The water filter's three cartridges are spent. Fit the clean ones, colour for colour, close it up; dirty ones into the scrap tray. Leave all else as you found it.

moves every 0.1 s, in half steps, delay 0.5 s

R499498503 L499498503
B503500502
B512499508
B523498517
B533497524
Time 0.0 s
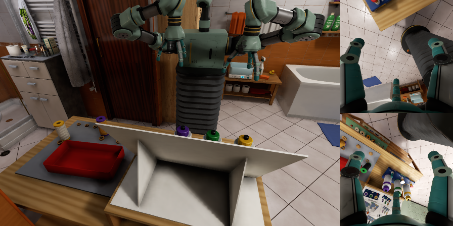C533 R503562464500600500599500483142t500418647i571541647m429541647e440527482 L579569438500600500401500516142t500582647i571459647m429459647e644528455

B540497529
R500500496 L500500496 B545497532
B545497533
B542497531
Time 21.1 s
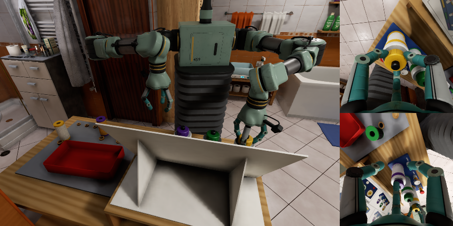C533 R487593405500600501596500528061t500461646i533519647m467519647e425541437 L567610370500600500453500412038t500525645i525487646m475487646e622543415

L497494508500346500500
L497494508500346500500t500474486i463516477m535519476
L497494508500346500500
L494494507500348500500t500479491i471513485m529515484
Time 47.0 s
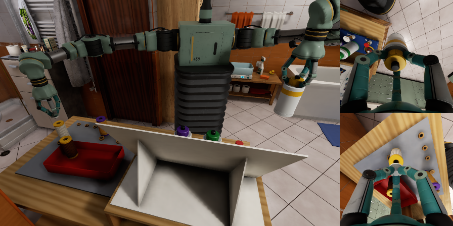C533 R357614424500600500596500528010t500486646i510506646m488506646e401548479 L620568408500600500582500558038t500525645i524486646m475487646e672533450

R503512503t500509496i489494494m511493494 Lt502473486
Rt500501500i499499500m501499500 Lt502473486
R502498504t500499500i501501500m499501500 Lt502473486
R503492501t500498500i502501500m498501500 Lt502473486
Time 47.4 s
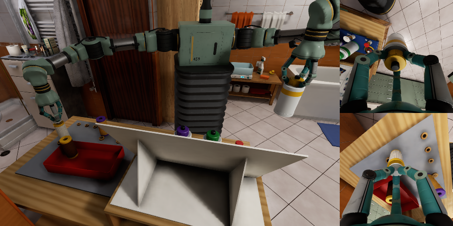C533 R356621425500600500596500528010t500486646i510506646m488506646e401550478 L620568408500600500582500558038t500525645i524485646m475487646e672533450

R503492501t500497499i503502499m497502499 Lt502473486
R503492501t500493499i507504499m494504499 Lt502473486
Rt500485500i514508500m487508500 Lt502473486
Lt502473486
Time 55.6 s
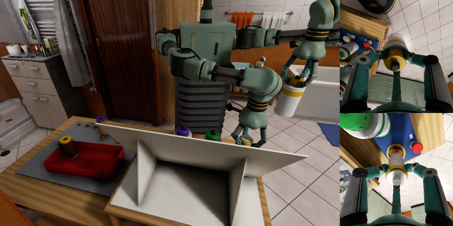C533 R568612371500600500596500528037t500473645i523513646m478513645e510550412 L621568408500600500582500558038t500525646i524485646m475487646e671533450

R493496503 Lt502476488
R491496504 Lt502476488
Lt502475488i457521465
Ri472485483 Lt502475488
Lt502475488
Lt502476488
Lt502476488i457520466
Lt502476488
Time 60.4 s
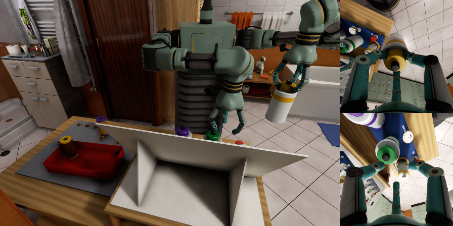C533 R546599379500600499596500528061t500462646i534520647m466519647e481543410 L605569397500600501578500563038t500525646i524485646m475487646e659533436

R361490561 L406546442498492501500t502476488
R362488560 L436582461498492501500t502476488
R364488559 L466610478t502476488
R370488558 L488622492498496501500t502476488
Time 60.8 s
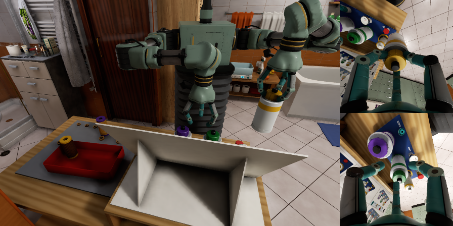C533 R524598388501600499596500528061t500462646i534520647m466519647e458543415 L585570383500600501575500566038t500525646i524485646m475487646e640533422

R380490554 L498626501t502476488
R397490549 L502618504t502476488
R421492538 L502598504t502476488
R448494526 L502572504t502476488
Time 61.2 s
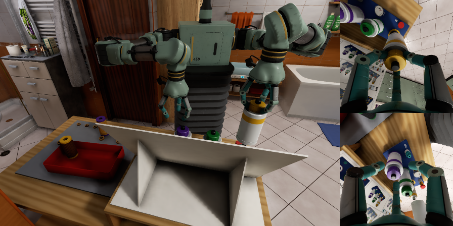C533 R501596396501600499596499528061t500462646i534520647m466519647e437542427 L569576372500600501571500570038t500525646i524485646m475487646e622535415

R473496514 L503550503t502476488
L503536503t502476488
L503526503t502476488
L502518504500518500500t502476488
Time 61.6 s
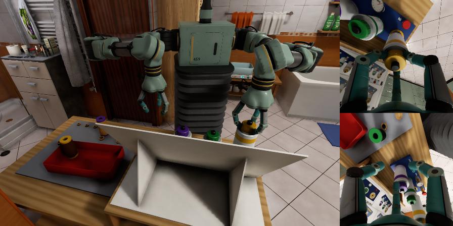C533 R481595404501600499596499528061t500462646i534520647m466519647e421542442 L567596371500600500570500571038t500525646i524485646m475487646e621550414

L502512504500560500500t502475488i456521465m542515472
L500504504501604502500t502475488
L497502503501634502500t500466479i460525468m543522467
L497502503501648502500
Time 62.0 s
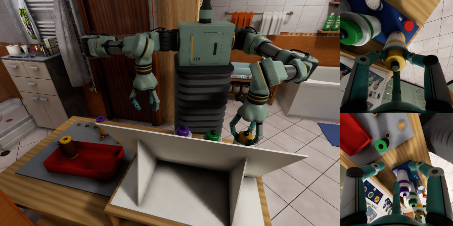C533 R474595407501600500596500528061t500462646i534520647m466519647e416542447 L567607371500600500570500571038t500525646i524485646m475487646e622557415

L497502503501654502500
L497502503500656500500
L495500504500656500500e492480497
L496500506502656499500i460526467m544519467
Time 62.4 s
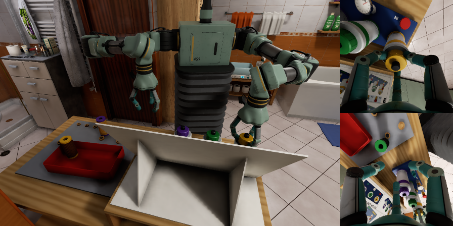C533 R474594407500600500596500528061t500462646i534520647m466519647e416542447 L568609371500600500585500553038t500526646i523485645m475488646e622557415

L496500506502656499500
L496500506502656499500
L497500508500654500500
L499500507501654502500
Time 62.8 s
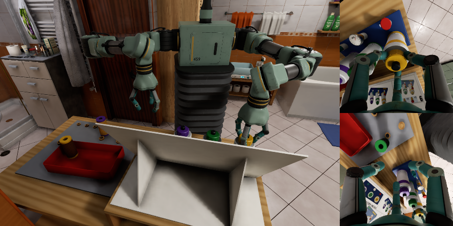C533 R474595407500600500596500528061t500462646i534520647m466519647e416542447 L568609371500600500597500475038t500526645i523485645m474490646e623552415

L499498507503656501500
L499498507502656499500
L499498507500656500500
L501498506500654500500
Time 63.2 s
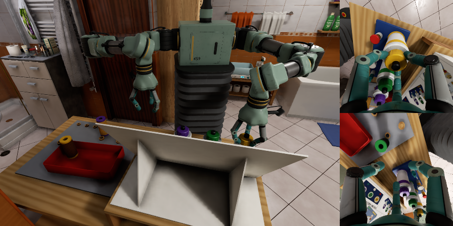C533 R474595407500600500596500528061t500462646i534520647m466519647e416541447 L568609370500600500546500411038t500526645i523486645m475489645e623548415

L501498506500654500500
L501498506500656500500m544519468
L501498506500656500500
L502496505500654500500
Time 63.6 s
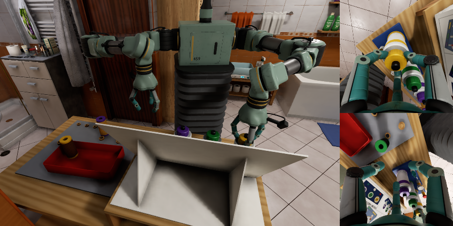C533 R474595407500600500596500528061t500462646i534520647m466519647e416541447 L567609370500600500465500406038t500526645i524486645m475489645e622543415

L502496505500654500500e493494499
L502498504500654500500t500479490i472517484m529513484
L502498504500654500500t500496499i494503499m506503499
L502498504500636500500t500501500i501500500m499500500
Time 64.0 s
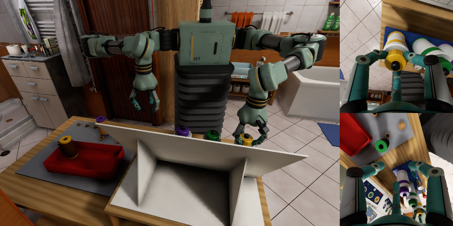C533 R474595407500600500596500528061t500462646i534520647m466519647e416541447 L567609371500600499407500463037t500525645i524486645m475489645e622539415

L503498503500594500500t500503500i502500500m499499500
Lt500503500i503500500m498498500
L503498501t500506500i505498500m496496500
Lt500507501i507498500m496494500
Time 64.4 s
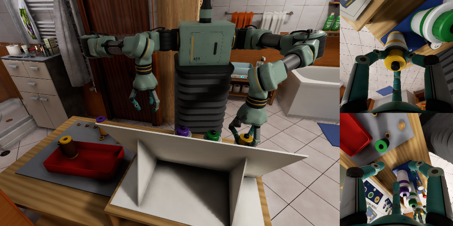C533 R474595407500600500596500528061t500462646i534520647m466519647e416542447 L567609371500600499411500545038t500525645i524485645m475488646e621537415

Lt500506501i505498500m496493500
Lt500504500m498496500
Lt500502500m499499500
hold
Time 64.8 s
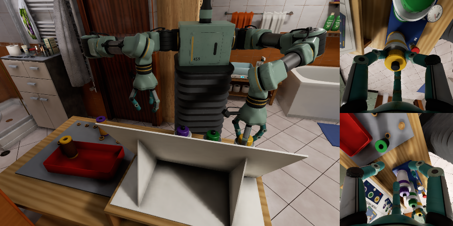C533 R474595407500600500596500528061t500462646i534520647m466519647e416542447 L567609371500600499451501587044t500528646i526483646m472488646e621535415

R505496502 L504498505t500501500
L506498504m501500500
L508498503
R504498500
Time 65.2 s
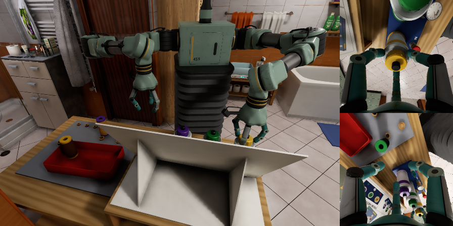C533 R474595407500600500596500528061t500462646i534520647m466519647e416542447 L567609371500600499454501589058t500536646i532482646m468481646e621535415

hold
hold
hold
L502496504500454500500
L502496504500408500500
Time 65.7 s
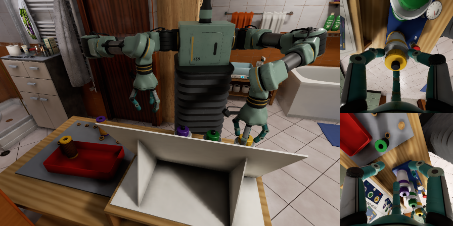C533 R474595407500600500596500528061t500462646i534520647m466519647e416542447 L568609371500600499453501588058t500537646i532481646m468481646e621535415

L502496504500370500500
L501496502500354500500
L501496502500350500500
L502498504500348500500
R502496504 L500498504500346500500
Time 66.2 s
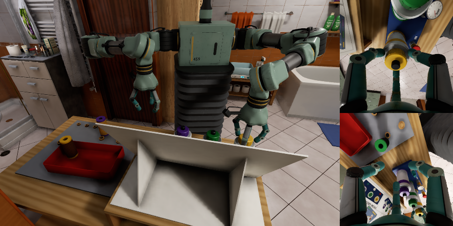C533 R475595407500600500596500528061t500462646i534520647m466519647e417542447 L568609371500600499450501586058t500537646i532481646m468481646e622535415

L500498504500346500500
L501496502500346500500
L501498502499346498500
L502498504499346498500e497530497
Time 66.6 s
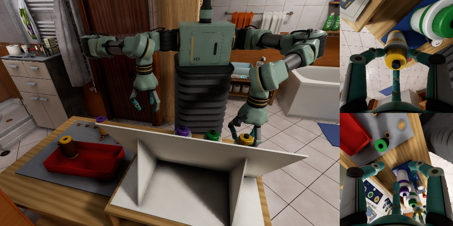C533 R475595407500600500596500528061t500462646i534520647m466519647e417542447 L568609371500600500405500530058t500537646i532481646m468481646e622537415

L502498504499346498500
L502498504498346501500
L502498504498348501500
L502498504500348500500
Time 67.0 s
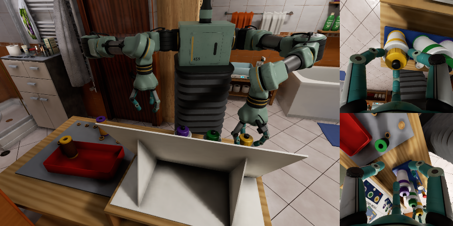C533 R474595407500600500596500528061t500462646i534520647m466519647e416542447 L567609371500600500414500449058t500537646i532481646m468481646e622540415

L501498502500348500500
L501496502500346500500
L499498503500346500500
L500498504500346500500
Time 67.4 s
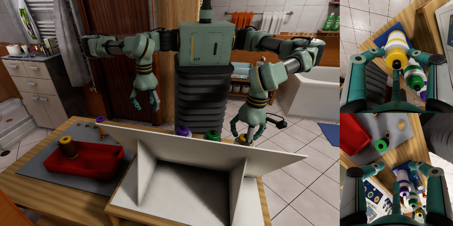C533 R474595407500600500596500528061t500462646i534520647m466519647e416542447 L567609371500600500480500402058t500537646i532481646m468481646e623544415

L502498504500346500500
L502498504500346500500e491538500
L502496504500346500500t500497500i497502500m503502500
L502498504500348500500t500493500i494503500m506504500
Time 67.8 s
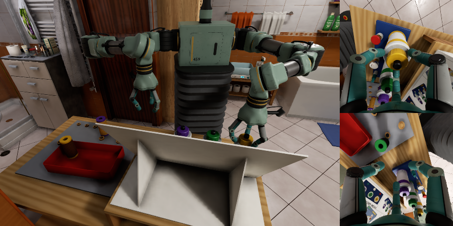C533 R474595407500600500596500528061t500462646i534520647m466519647e416542447 L567609371500600500559500419058t500537646i532481646m468481646e623548415

L501498502500354500500t500491498i488507497m512507497
L501498502500394500500t500498500i498501500m502501500
L502498504500438500500t500499501i497502501
Lt500491498i491505497m511509496
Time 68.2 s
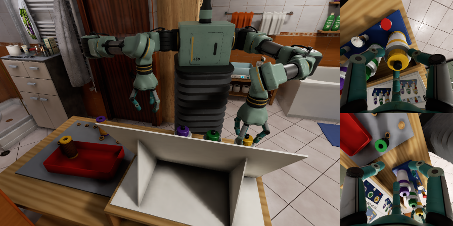C533 R474595407500600500596500528061t500462646i534520647m466519647e416542447 L567609371500600500600500490058t500537646i532481646m468481646e623553415

L502498505500498500500t500476490i473516485m529519484
L502498504500544500500t500465481i462522470m542526469
L502498504500590500500t500466480i463522470m542527467
L502496504500628500500i465522472m541526468
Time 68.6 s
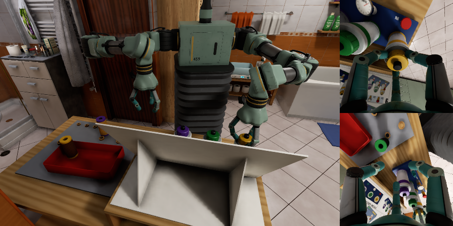C533 R474595407500600500596500528061t500462646i534520647m466519647e416541447 L567609371500600500578501563044t500531646i524486645m474483646e622558415

L502496504500644500500
L501496502501650502500
L501496502501652502500
L501496502501654502500
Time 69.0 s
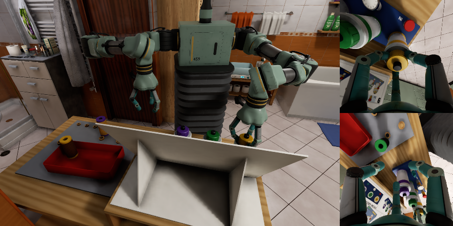C533 R474595407500600500596500528061t500462646i534520647m466519647e416541447 L567609371500600500574500567039t500528645i520487644m475484646e622558415

L498496501500654500500
L498496501500654500500e492474497
L496496502500654500500
L496496502500654500500
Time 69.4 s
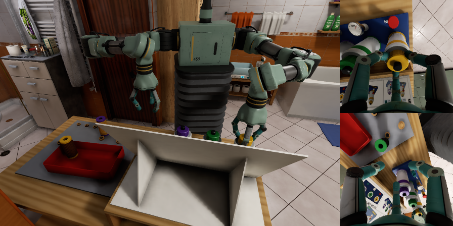C533 R475595407500600500596500528061t500462646i534520647m466519647e416541447 L567610371500600500600500502038t500529645i520487644m475484645e623553415

L496496502501654502500
L495496502501656502500
L495496504501656502500t500466481i464521473m539526469
L494496505500654500500
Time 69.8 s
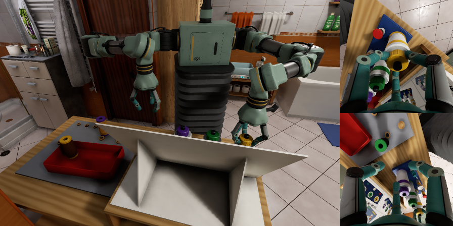C533 R475595407500600500596500528061t500462646i534520647m466519647e417541447 L568610371500600500568500427038t500529645i521488644m476484645e623548415

L494496505500654500500
L494496507500654500500
L493496508501654502500
L493496510501654502500
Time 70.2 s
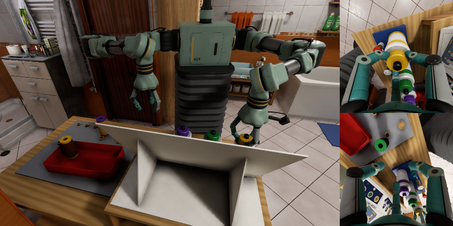C533 R475595407500600500596500528061t500462646i534520647m466519647e417542447 L568610371500600500492500400038t500529645i521488644m477484645e623544415

L495496509500656500500
L496496511500656500500m538528469
L496496511502654499500t500474487i471517481m531522479e491492500
L496496511502654499500t500491497i489507496m512509496
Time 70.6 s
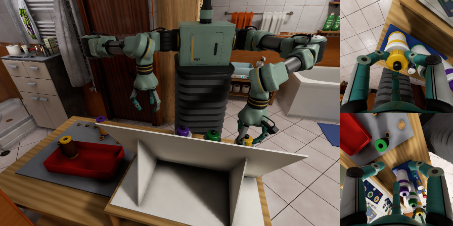C533 R475595407500600500596500528061t500462646i534520647m466519647e416542447 L568610370501600500420500440038t500528645i521488644m477484645e622540415

L498496510503646501500t500501500i501500500m500499500
L498496510503608501500t500502500i501500500m499499500
Lt500504500i502500499m498499499
L501498506500528500500t500505500i502501499m497499499
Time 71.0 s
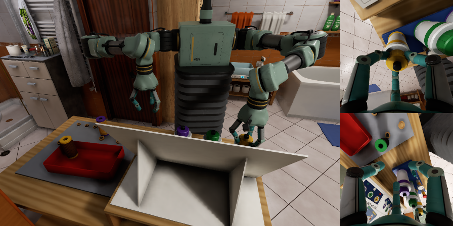C533 R475595407500600500596500528061t500462646i534520647m466519647e416542447 L568610370500600499402500519038t500528645i521487644m477483645e621537415

R503498501 L500498504500502500500t500505501i507499500m495500500
L502498504500456500500t500504501i508499501m494500501
L502498504500408500500t500503501i508498501m496500501
L503498503500374500500i503498501m498500501
